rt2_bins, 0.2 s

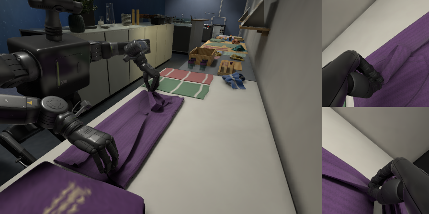R 518 -289 848, 40 -1 -92, 92 0 40, 0, tips 17 39 125, 22 53 126, 8 50 126, -13 47 122, -27 49 109. L 433 195 888, 2 0 -100, -100 0 -2, 0, tips 13 -39 124, 22 -49 125, 5 -49 125, -12 -47 122, -28 -49 109. Base. Camera 769 -609 1249, -29 84 -47, 94 35 5

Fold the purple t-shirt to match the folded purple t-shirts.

0 124 128 123 128 125 128 255 128 128 128 128 128 128 128 128 128 128 128 128 128 128 128 119 128 114 128 130 128 255 128 128 128 128 128 128 128 128 128 128 128 128 128 128 128 128 128 128
